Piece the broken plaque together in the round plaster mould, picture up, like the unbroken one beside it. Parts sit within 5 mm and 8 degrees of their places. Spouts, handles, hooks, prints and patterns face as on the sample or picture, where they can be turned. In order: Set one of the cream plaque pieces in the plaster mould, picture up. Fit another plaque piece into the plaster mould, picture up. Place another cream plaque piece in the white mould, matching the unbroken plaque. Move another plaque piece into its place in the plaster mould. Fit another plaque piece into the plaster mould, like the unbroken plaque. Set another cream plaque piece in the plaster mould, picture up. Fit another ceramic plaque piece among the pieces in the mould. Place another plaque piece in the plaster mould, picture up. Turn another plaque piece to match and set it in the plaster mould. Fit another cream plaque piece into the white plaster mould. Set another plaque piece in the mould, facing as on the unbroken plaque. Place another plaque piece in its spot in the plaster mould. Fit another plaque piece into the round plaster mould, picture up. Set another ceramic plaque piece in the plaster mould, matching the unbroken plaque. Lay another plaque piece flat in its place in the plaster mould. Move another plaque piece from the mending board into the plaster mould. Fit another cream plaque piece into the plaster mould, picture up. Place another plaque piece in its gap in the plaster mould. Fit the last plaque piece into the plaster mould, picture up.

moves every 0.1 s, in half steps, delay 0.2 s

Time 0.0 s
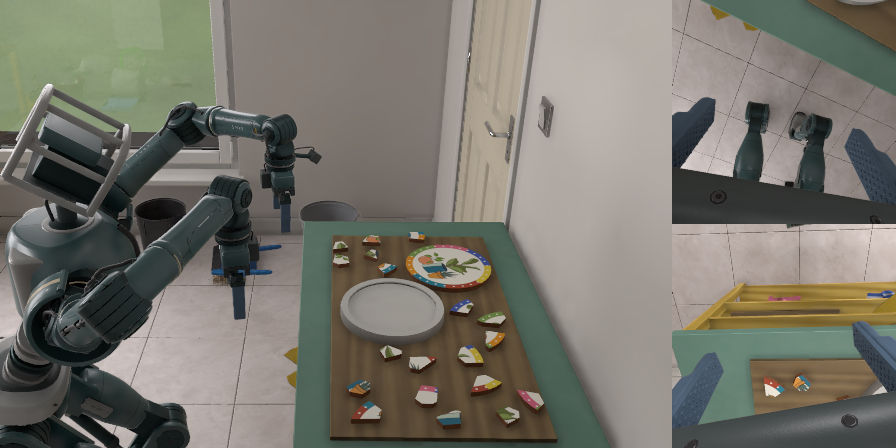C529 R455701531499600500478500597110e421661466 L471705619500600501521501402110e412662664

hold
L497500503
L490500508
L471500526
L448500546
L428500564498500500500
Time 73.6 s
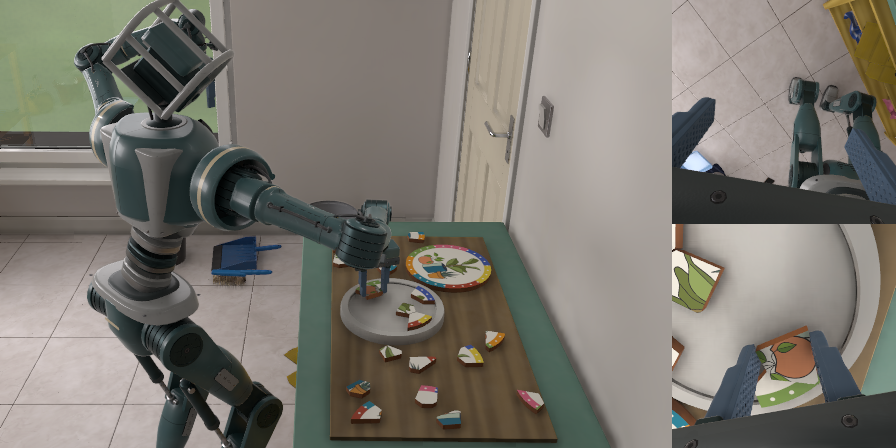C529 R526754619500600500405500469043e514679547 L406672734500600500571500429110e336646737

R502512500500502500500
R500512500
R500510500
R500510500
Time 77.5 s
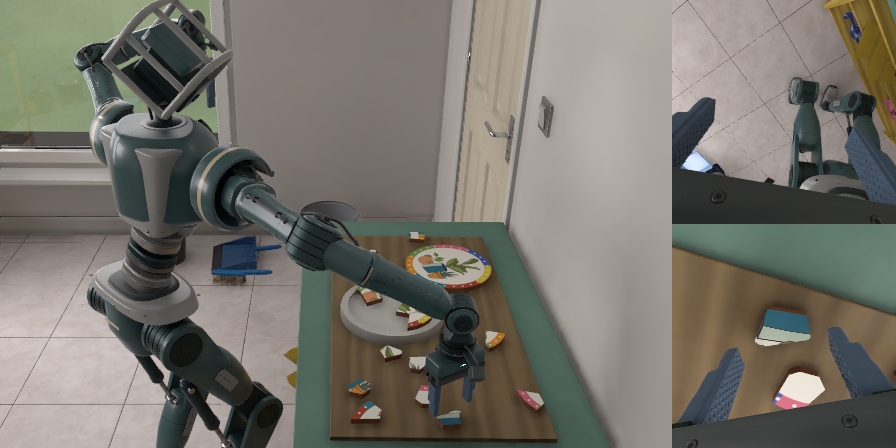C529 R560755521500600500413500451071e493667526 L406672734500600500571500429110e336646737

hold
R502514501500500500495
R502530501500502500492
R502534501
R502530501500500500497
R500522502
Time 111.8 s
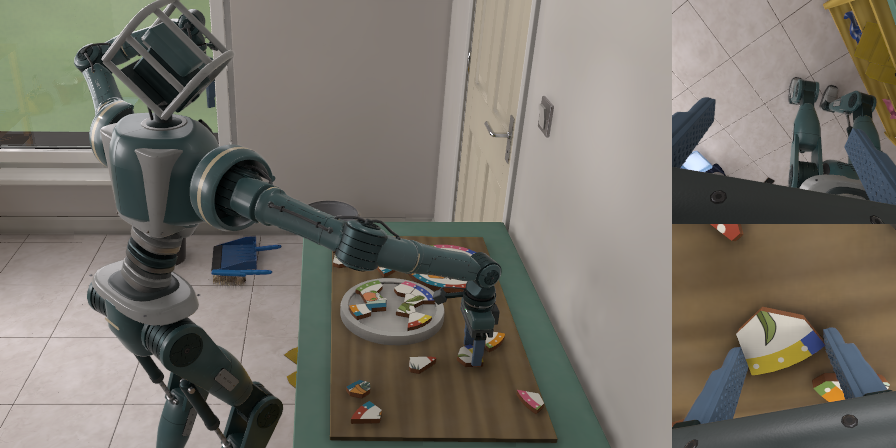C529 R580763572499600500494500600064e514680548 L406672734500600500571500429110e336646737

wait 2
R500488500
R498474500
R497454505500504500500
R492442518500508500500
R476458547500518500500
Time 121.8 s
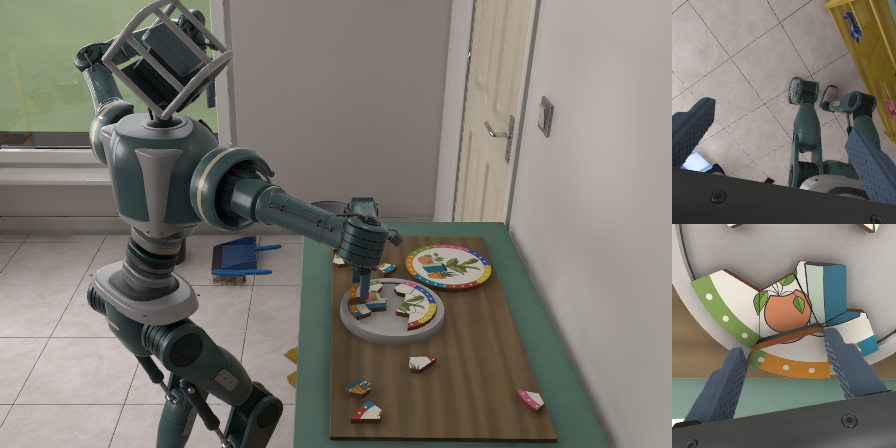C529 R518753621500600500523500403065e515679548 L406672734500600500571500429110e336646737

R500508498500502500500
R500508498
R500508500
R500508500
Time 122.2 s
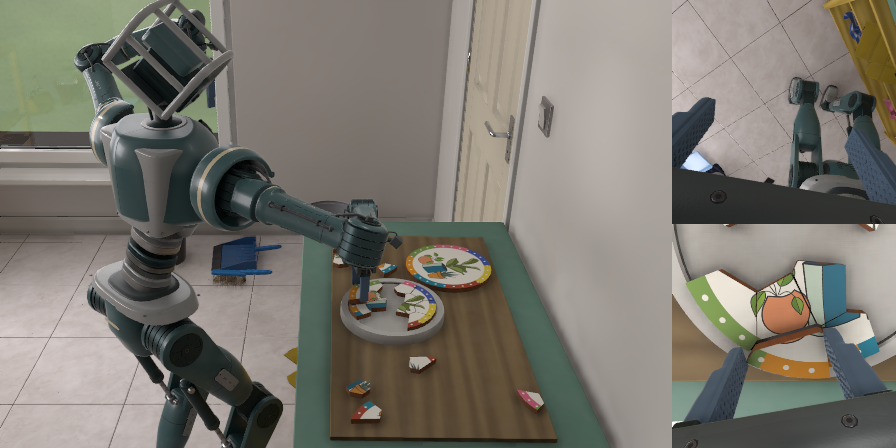C529 R518754621500600500522500402065e515679548 L406672734500600500571500429110e336646737

R498508500
R498508500
R500506500
hold
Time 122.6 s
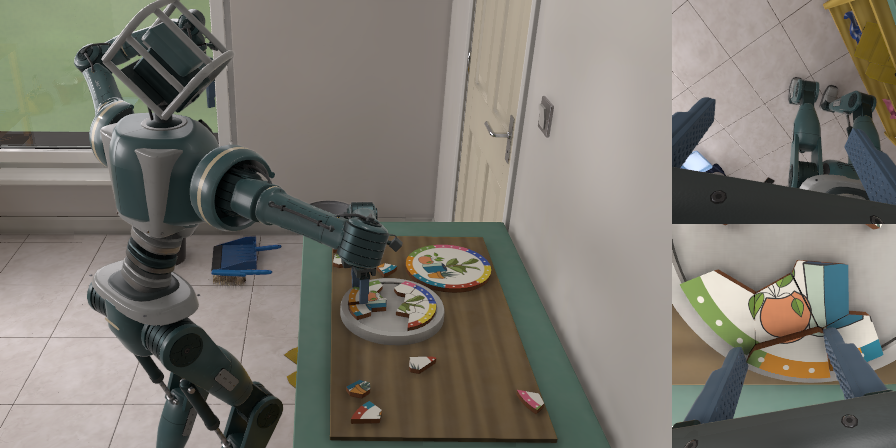C529 R517756621500600500522500402065e515680549 L406672734500600500571500429110e336646737

hold
R500500500
hold
R500500500500500500510
R500500500500500500505
hold
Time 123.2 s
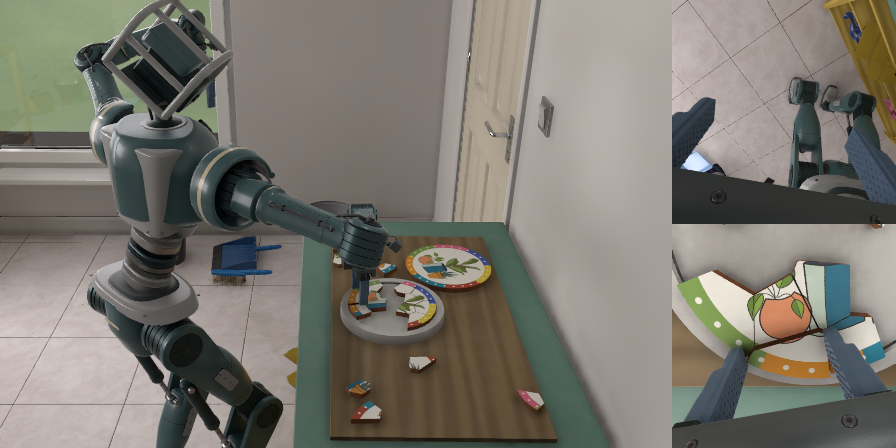C529 R518757621500600500522500402065e515680549 L406672734500600500571500429110e336646737

hold
R500496500
R500486500
R499480504
R497478513
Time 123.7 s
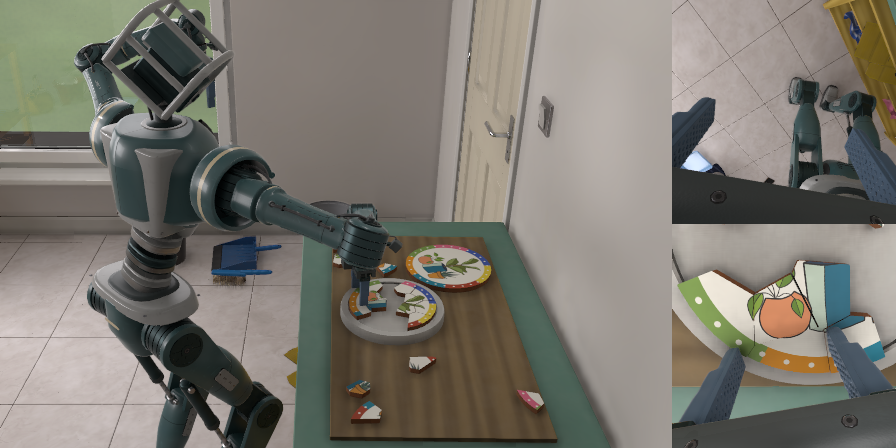C529 R518757621500600500522500402070e515680549 L406672734500600500571500429110e336646737

R492484537
R486492571500498500500
R477498598
R473500615500498500500
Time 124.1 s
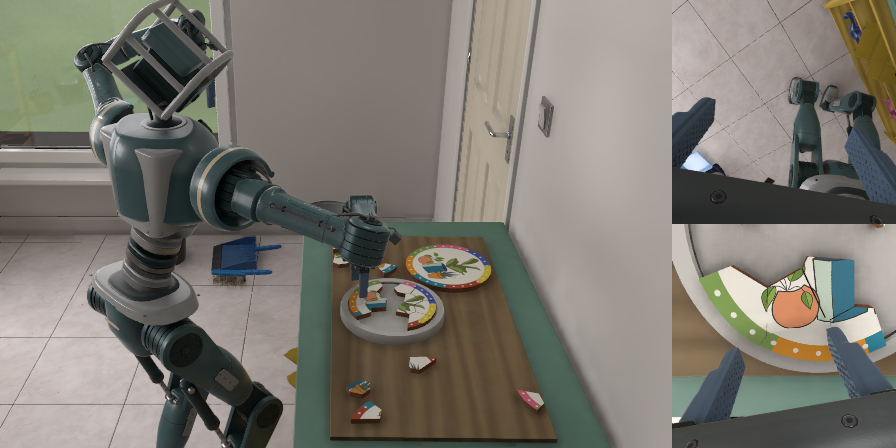C529 R517752625500600500522501402070e517680551 L406672734500600500571500429110e336646737

R473500621e533528626
R471500624e522522630
R472500617500498500500e509520621
R475504604e499518609
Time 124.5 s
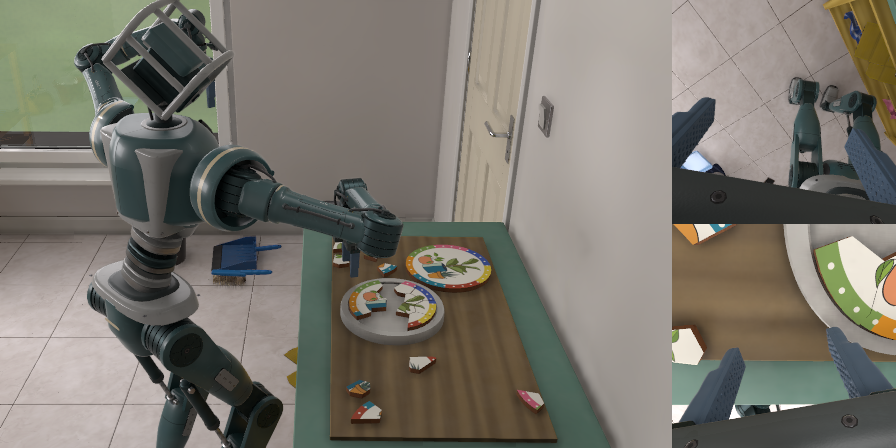C529 R511752648499600500523500403070e525687575 L406672734500600500571500429110e336646737

R482506582502498500500
R488510548
R494508520
R499506504
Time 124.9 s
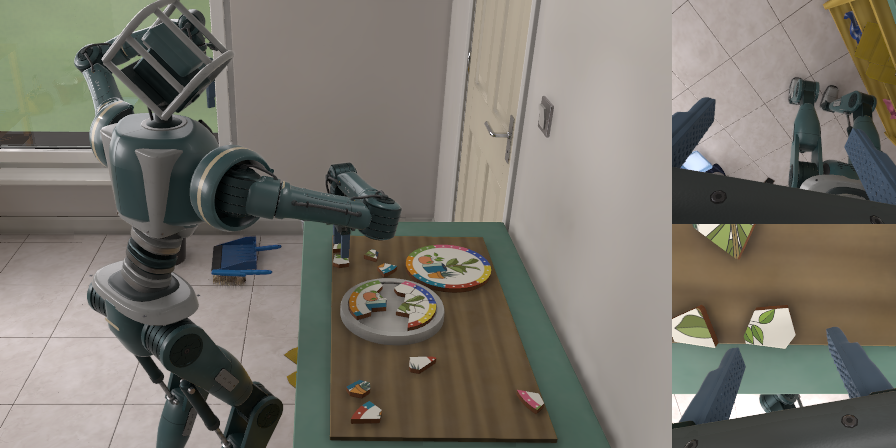C529 R506753671499600500525500403070e526691599 L406673734500600500571500429110e336646737

R500502500
hold
hold
R502514500500500500494
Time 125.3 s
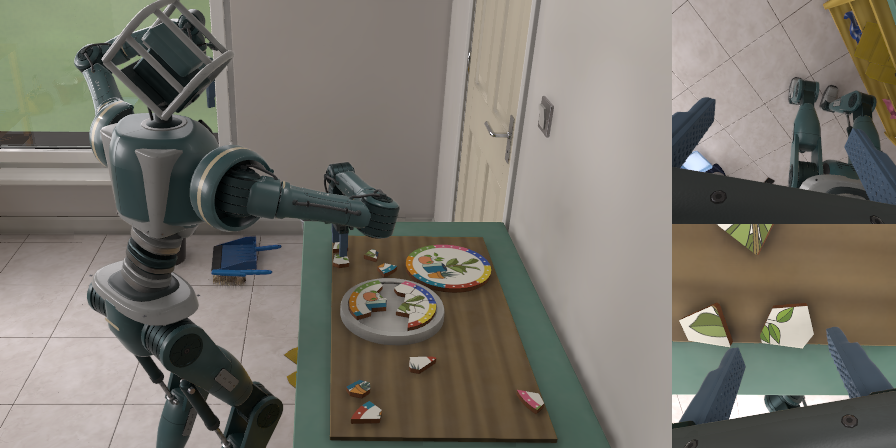C529 R505754674500600500525500403070e525692602 L406672734500600500571500429110e336646737

R506530499500500500491
R504534499
R502530500500500500497
R500522500
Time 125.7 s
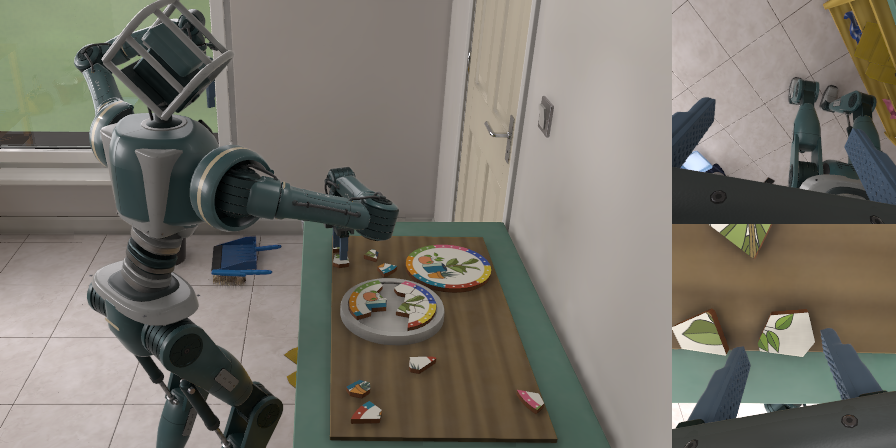C529 R506758674499600500525500403061e525693602 L406672734500600500571500429110e336646737

R500514500
hold
hold
R500500500500500500487
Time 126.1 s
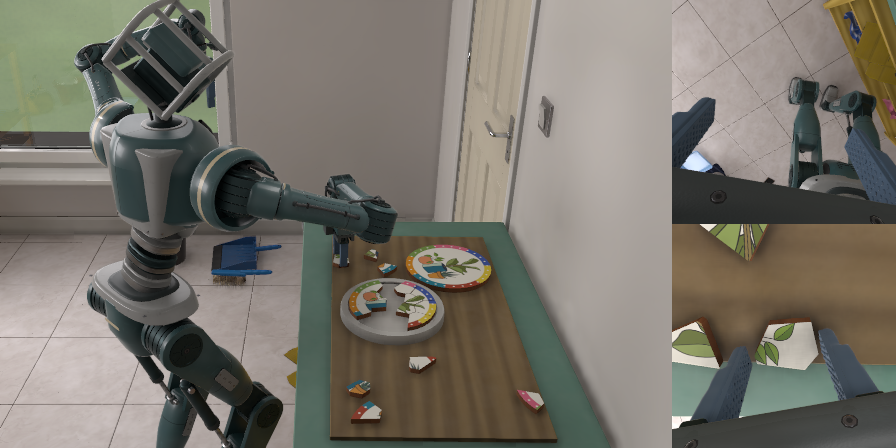C529 R506763674499600500525500403058e524696602 L406672734500600500571500429110e336646737

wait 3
R500500500500500500492
hold
hold
R500488500
R502474500
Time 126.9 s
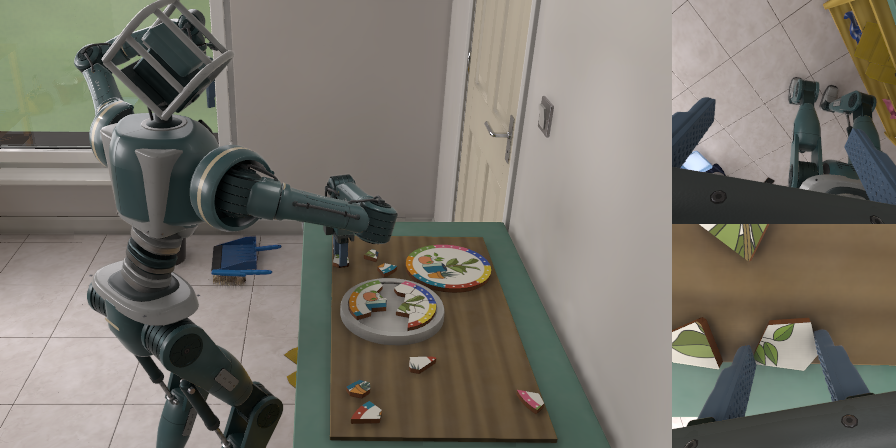C529 R506763674499600500525500403050e524696602 L406672734500600500571500429110e336646737

R503454497500496500500
R504442491500486500500
R515458474500464500500
R525480459500440500500
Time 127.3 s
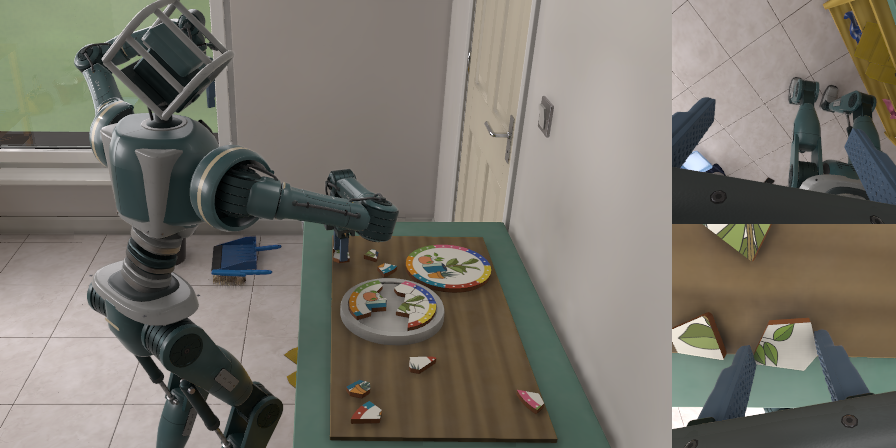C529 R506757674500600500526500403050e525693601 L406672734500600500571500429110e336646737

R531494448498422500500
R536498440500410500500
R537500436500404500500
R536500434498406499500e498476437
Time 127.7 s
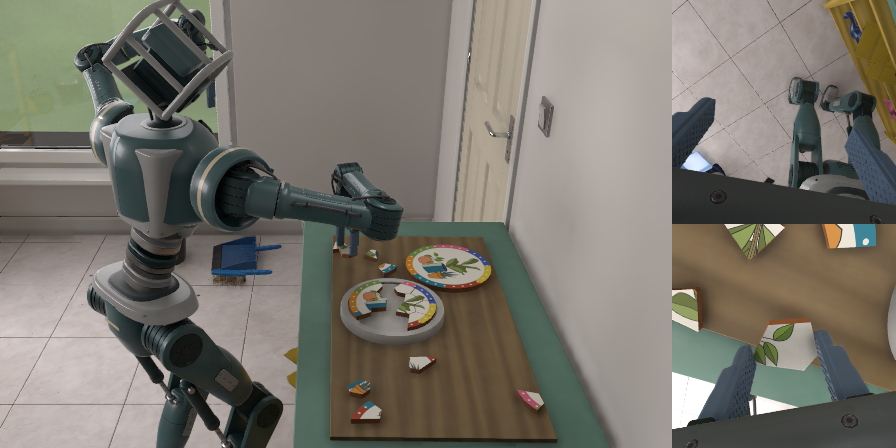C529 R511751665499600500563500422050e527689592 L406672734500600500571500429110e336646737

R537500436498406499500
R537500436500404500500
R537500436500402500500
R539500436498404500500
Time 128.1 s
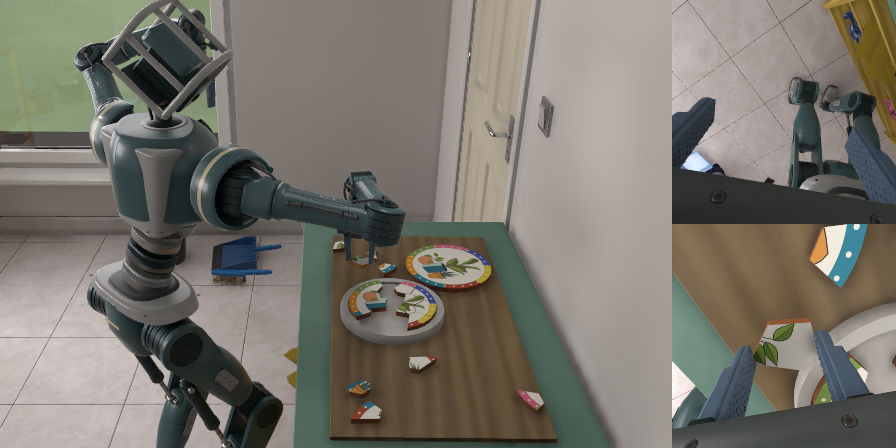C529 R519751651500600500599500483050e526684577 L406672734500600500571500429110e336646737

R539502436498404500500
R537502438500406500500
R532502443500414500500
R530506450498424500500
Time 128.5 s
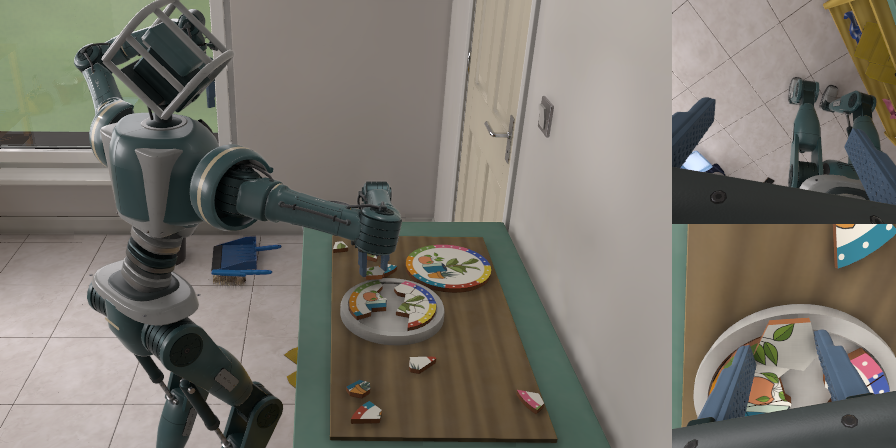C529 R528751637500600500584500554050e523681563 L406672734500600500571500429110e336646737

R521510466498448499500
R510512481500472498500
R503508493500488500500
hold
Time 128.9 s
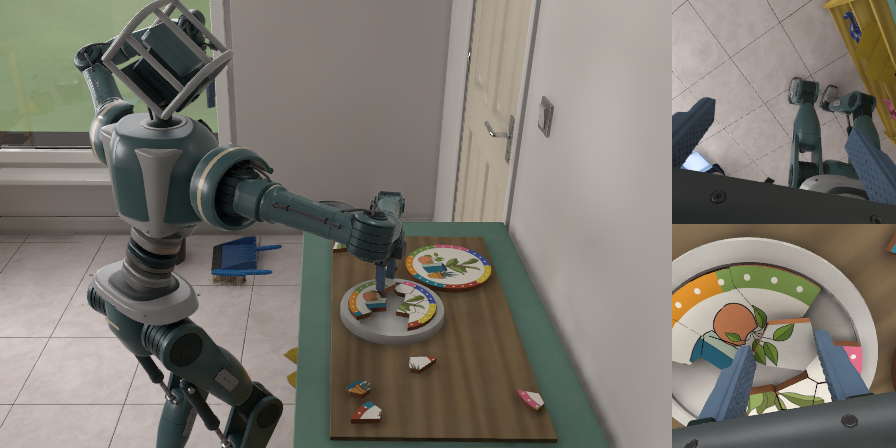C529 R534752626500600500544500590050e519679555 L406672734500600500571500429110e336646737

hold
hold
R500502500
R502506500
R502510500
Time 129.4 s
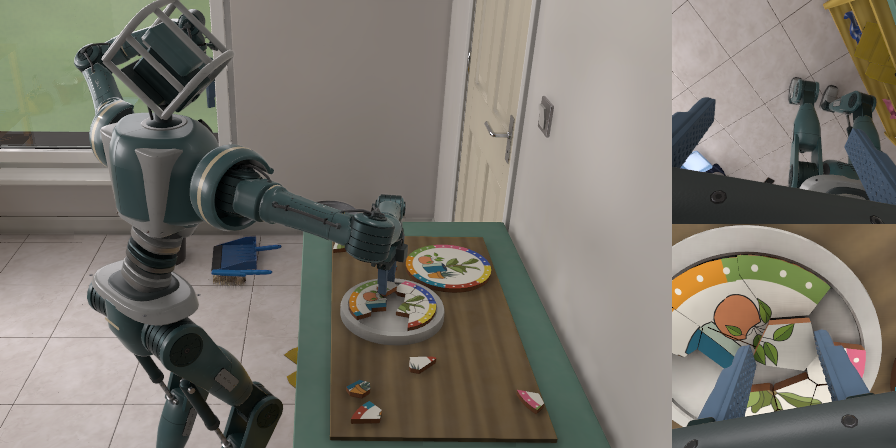C529 R534753625500600500539500592050e519679554 L406672734500600500571500429110e336646737

R500510500
R500510500
R500512500
R500510500
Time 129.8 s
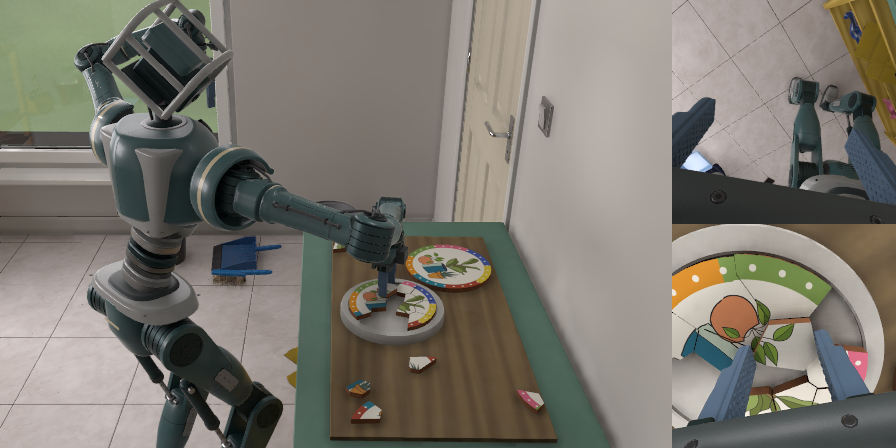C529 R534755625500600500539500592050e519680555 L406672734500600500571500429110e336646737

hold
hold
hold
R500498500500500500510
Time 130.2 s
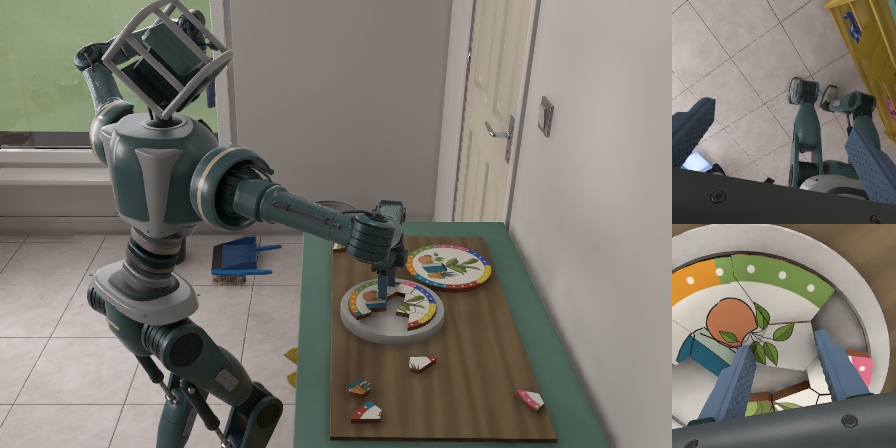C529 R534757625500600500539500592050e519680555 L406672734500600500571500429110e336646737

R500498500500500500505
hold
hold
R500496500
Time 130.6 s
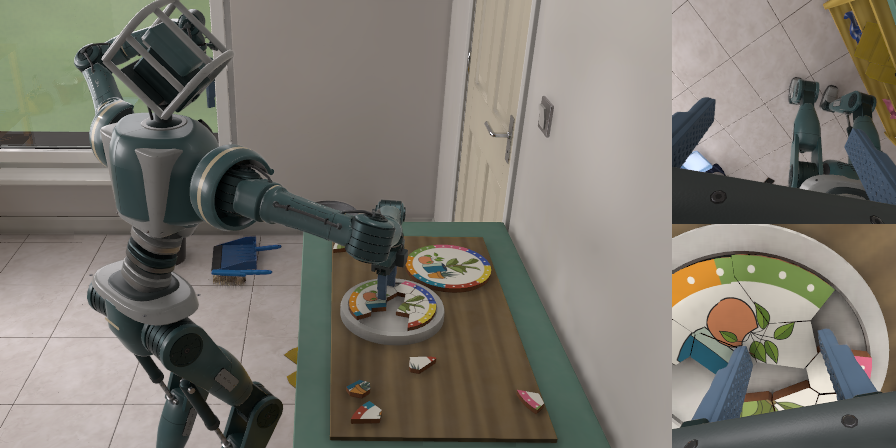C529 R534757625500600500539500592055e519680555 L406672734500600500571500429110e336646737

R500486500
R499476506500498500505
R497472513
R488478538e515496527
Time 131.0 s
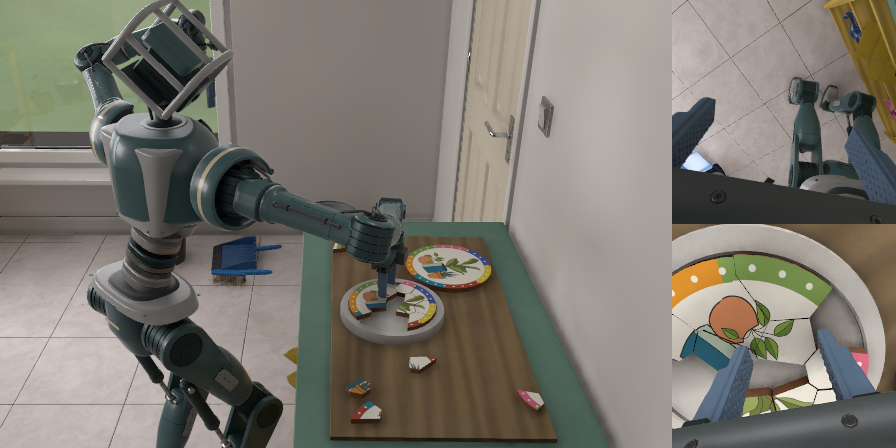C529 R534755626500600500539500592055e519680555 L406672734500600500571500429110e336646737

R478488573500498500500e528502559
R468498600500494500500
R461500618500494500500
R459500624500494500500
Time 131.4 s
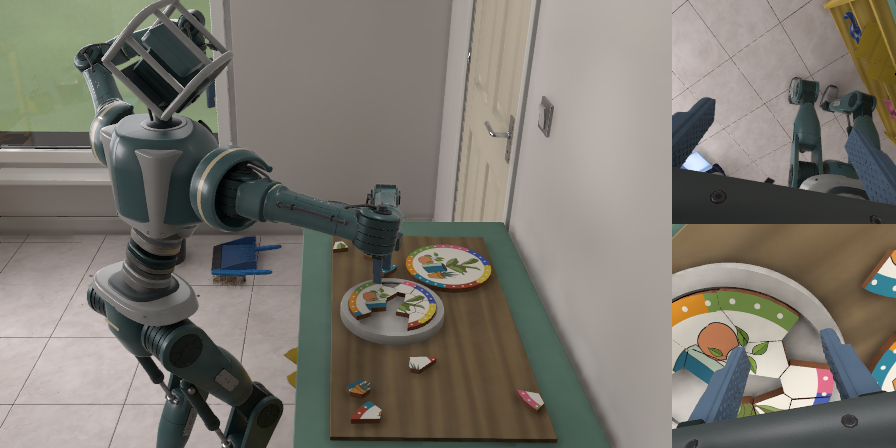C529 R531751637500600500537500593060e522680562 L406673734500600500571500429110e336646737

R460500628502494500500
R460500628502494500500
R459500626500494500500
R460498628500492500500
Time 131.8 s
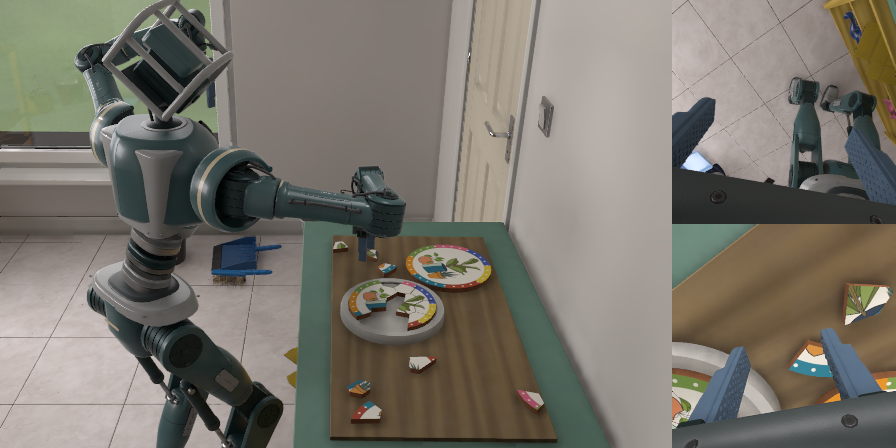C529 R522751665500600500533500594060e528684587 L406672734500600500571500429110e336646737

R459498626502492500500
R462500620502494500500
R466500609502494500500
R474500582
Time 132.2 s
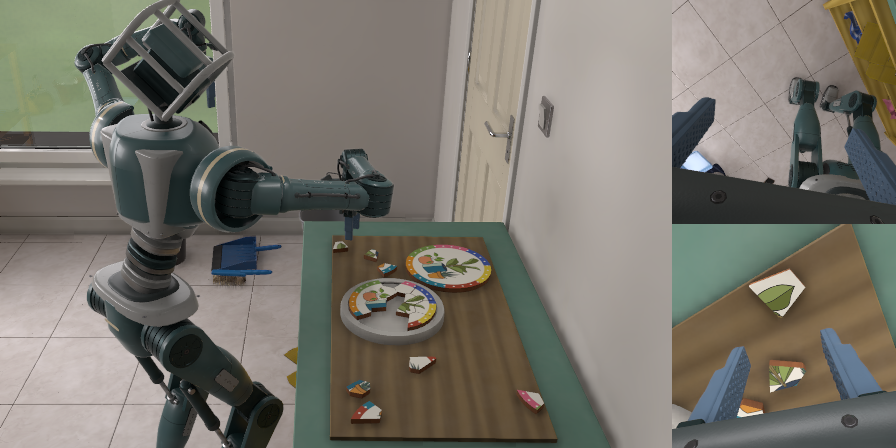C529 R513751693499600500528501596060e523686616 L406672734500600500571500429110e336646737

R487500548501498498500
R497500521
R499500506
hold
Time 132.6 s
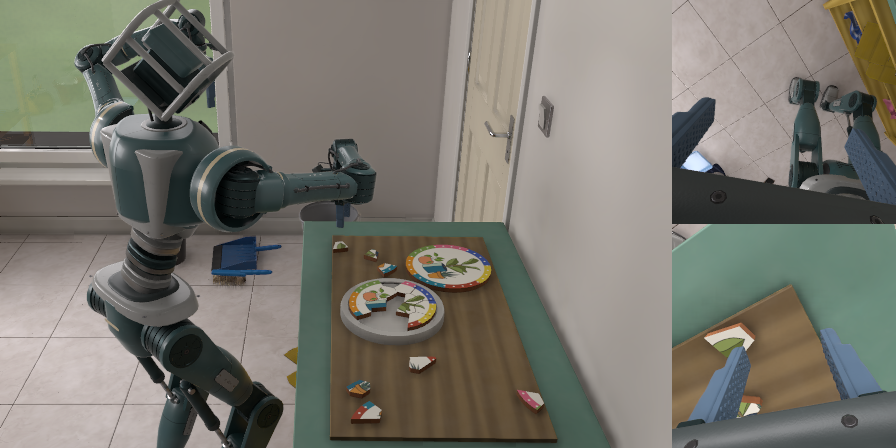C529 R508751708500600500526500597060e515687633 L406672734500600500571500429110e336646737

hold
B501501495
B502502482
B504504464
B505506449
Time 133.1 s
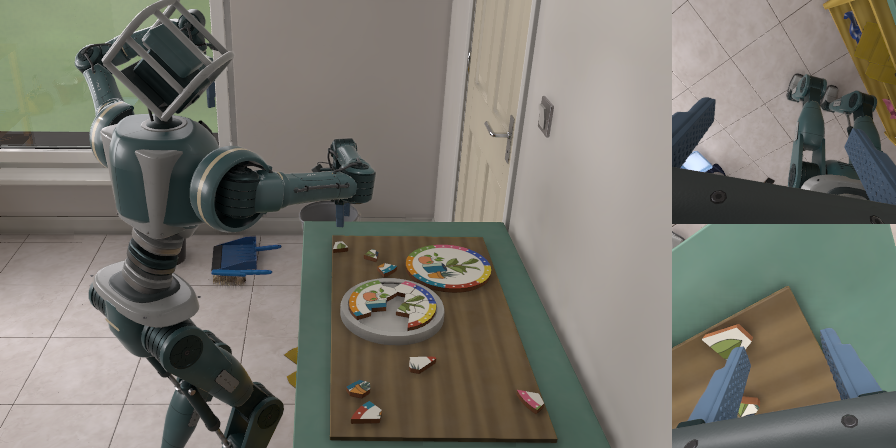C529 R508751708500600500526500597060e514687634 L407672734500600500570500429110e337646737

B506508442
B506508441
B506507448
B504505460
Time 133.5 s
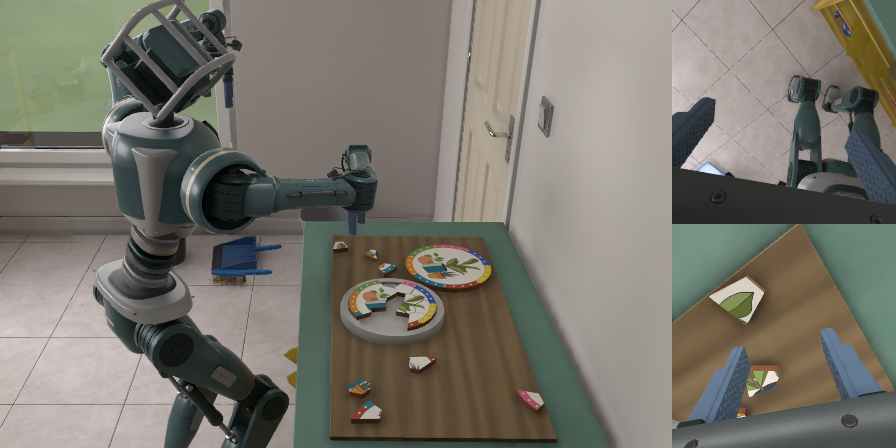C529 R519751695500600500539500592060e514687621 L422672736500600500560500420110e353646748

B502502478
hold
hold
hold
